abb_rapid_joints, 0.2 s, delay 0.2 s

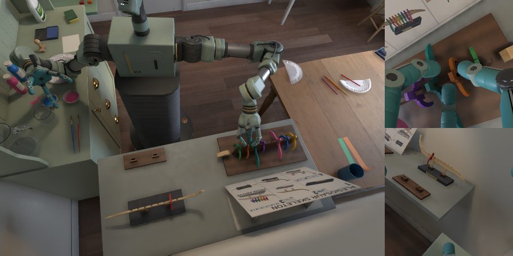R joints -19 40 79 136 -81 91 -127, 266 -361 260, 74 67 -7, 65 -74 -18, 142, tips 0 -82 147, 71 41 147, -71 41 147. L joints 105 91 -97 128 -139 83 -63, 448 466 134, 62 11 -78, 18 -98 0, 24, tips 0 20 146, 17 -10 146, -18 -10 146. Torso joints 375. Base. Camera 796 158 1017, -43 6 -90, 3 100 5
T_ROB_R: MoveAbsJ [-19.3,39.8,78.5,136.3,-81.1,90.9,-127.4], vmax, fine, tool0;
T_ROB_R: g_MoveTo 142.1;
T_ROB_R: Set_thumb [0.0,-81.8,146.7];
T_ROB_R: Set_index [70.7,40.8,146.7];
T_ROB_R: Set_middle [-70.7,40.8,146.7];
T_ROB_L: MoveAbsJ [105.2,91.2,-97.4,128.2,-138.9,83.3,-62.7], vmax, fine, tool0;
T_ROB_L: g_MoveTo 24.3;
T_ROB_L: Set_thumb [0.0,20.3,146.5];
T_ROB_L: Set_index [17.2,-9.8,146.3];
T_ROB_L: Set_middle [-17.5,-10.1,146.1];
Set_torso [374.8];
Set_base [0.0,0.0,0.0];

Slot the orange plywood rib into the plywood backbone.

T_ROB_L: MoveAbsJ [103.3,92.7,-98.7,127.2,-138.6,79.0,-62.9], vmax, fine, tool0;
T_ROB_L: g_MoveTo 24.2;
T_ROB_L: Set_thumb [0.0,19.9,146.4];
T_ROB_L: Set_index [17.3,-10.0,146.2];
T_ROB_L: Set_middle [-17.3,-10.1,146.0];
Set_base [0.0,-0.1,0.0];
